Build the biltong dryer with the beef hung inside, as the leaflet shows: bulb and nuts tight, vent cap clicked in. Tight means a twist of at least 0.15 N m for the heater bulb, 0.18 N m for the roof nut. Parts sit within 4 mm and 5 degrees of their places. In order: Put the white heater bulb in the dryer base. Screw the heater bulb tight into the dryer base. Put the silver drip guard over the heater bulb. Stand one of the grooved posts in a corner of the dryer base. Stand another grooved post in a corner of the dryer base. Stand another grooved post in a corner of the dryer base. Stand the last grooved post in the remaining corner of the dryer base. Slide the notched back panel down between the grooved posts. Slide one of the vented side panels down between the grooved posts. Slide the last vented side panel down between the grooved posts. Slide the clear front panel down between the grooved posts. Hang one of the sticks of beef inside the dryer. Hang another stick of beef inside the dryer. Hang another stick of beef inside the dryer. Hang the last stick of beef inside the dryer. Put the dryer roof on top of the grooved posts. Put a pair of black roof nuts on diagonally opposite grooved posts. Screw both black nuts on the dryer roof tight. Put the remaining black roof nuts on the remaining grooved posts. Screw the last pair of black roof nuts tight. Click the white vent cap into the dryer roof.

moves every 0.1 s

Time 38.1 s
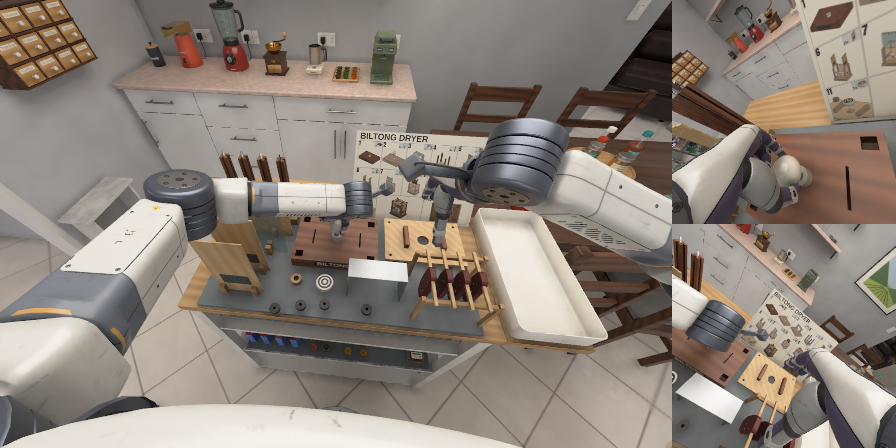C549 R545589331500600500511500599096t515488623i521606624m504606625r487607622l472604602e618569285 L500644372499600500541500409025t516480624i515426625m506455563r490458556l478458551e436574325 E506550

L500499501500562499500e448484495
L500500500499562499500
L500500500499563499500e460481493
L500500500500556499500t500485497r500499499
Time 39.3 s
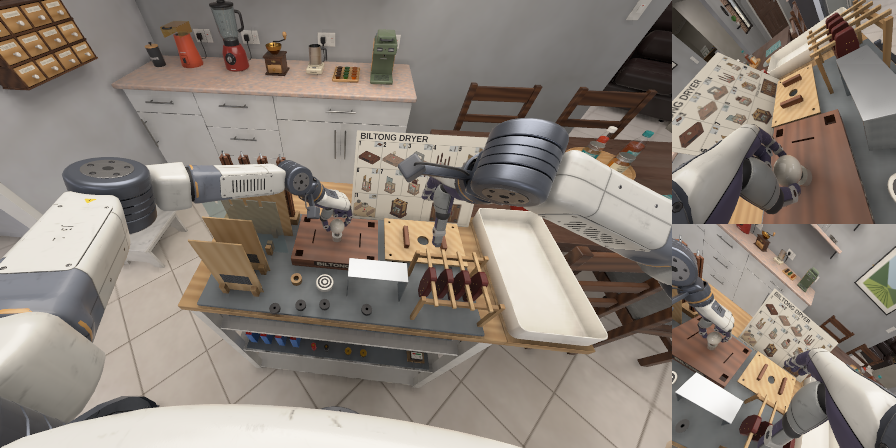C549 R545589331500600500511500599096t515488623i521606624m504606625r487607622l472604602e618569285 L499644372499600500404499473024t516480624i515426625m506455563r490457556l478458551e414567322 E506550

L500499501500540500500t499486498e519544495
L500499500500547500500
L500500500500554499500
L501500501500556500500
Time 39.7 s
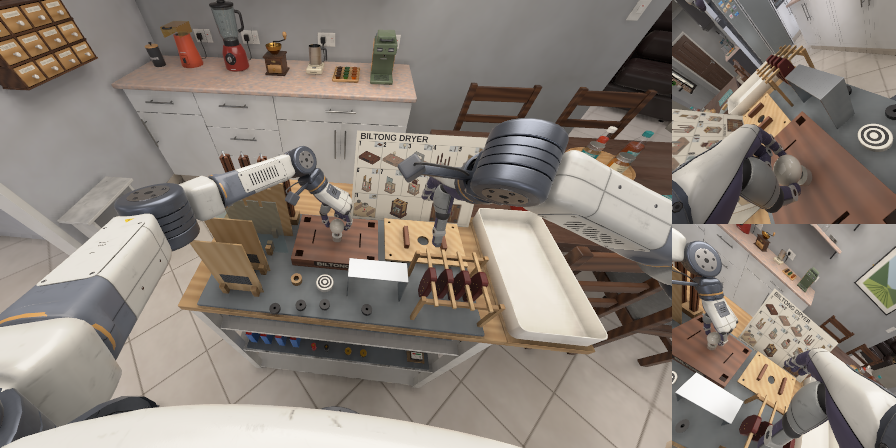C549 R545589331500600500511500599096t515488623i521606624m504606625r487607622l472604602e618569285 L499644372500600500403500526024t516479624i515426626m506455563r490457556l478458551e425579322 E506550

L501499500499542500500
hold
hold
L500499500500501501500
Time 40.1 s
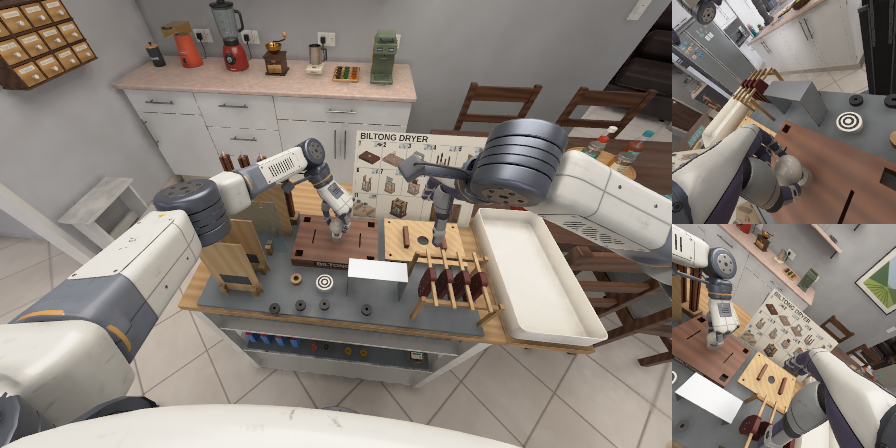C549 R545589331500600500511500599096t515488623i521606624m504606625r487607622l472604602e618569285 L500644372500600499419501559024t516480625i515426626m506455563r490457556l478458551e439579324 E506550

Lt498485497
L500499500
hold
Lt499488498i502512498
